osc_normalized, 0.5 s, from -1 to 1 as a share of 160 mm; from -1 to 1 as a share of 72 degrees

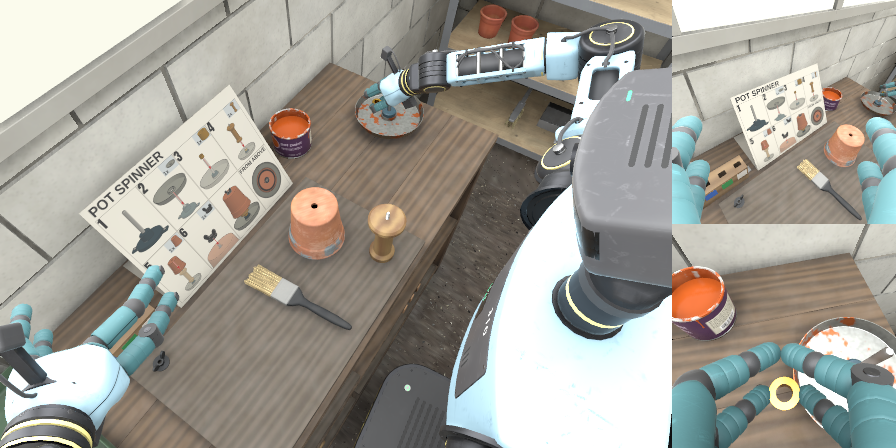R 509 -535 180, 66 -22 -72, -32 -95 0, 0, tips 19 -10 128, 19 6 126, -19 18 130, -19 -17 130. L 488 228 517, 59 -68 -43, -72 -69 9, 112, tips 19 66 131, 19 -66 131, -19 -66 131, -19 66 131. Base. Camera 198 257 935, 25 -47 -85, -89 -46 -1

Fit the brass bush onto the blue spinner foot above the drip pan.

[-0.064, -0.542, -0.038, -0.003, 0.004, -0.116, 1.00, 0.000, 0.000, 0.000, 0.000, 0.000, 0.000, 0.000, 0.000, 0.000, 0.000, 0.000, 0.000, 0.000, -0.002, 0.000, 0.000, 0.000, 0.000, -1.00, 0.000, 0.000, 0.000, 0.000, 0.000, 0.000, 0.000, 0.000, 0.000, 0.000, 0.000, 0.000, 0.000, 0.000, 0.000]
